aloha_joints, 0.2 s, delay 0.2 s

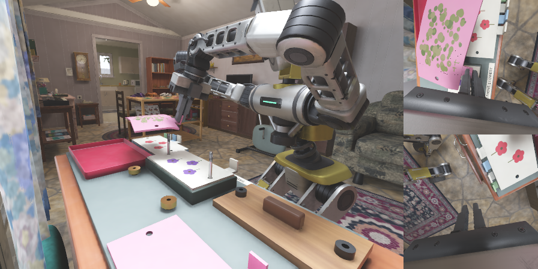R joints 114 61 -86 115 111 -107 -33, 360 -255 144, 0 0 -100, 100 1 0, 12. L joints 121 23 -97 100 106 -76 -5, 438 7 154, 27 -18 -95, -96 -17 -24, 4. Torso joints 236. Base. Camera 582 614 255, -32 -92 -24, -94 33 2
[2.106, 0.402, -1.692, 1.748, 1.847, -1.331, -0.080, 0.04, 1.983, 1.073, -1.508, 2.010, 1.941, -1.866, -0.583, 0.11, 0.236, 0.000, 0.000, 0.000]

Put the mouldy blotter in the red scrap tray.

[2.031, 0.124, -1.755, 1.258, 1.827, -1.334, -0.138, 0.00, 1.983, 1.074, -1.508, 2.010, 1.941, -1.865, -0.583, 0.11, 0.237, 0.000, 0.000, 0.000]
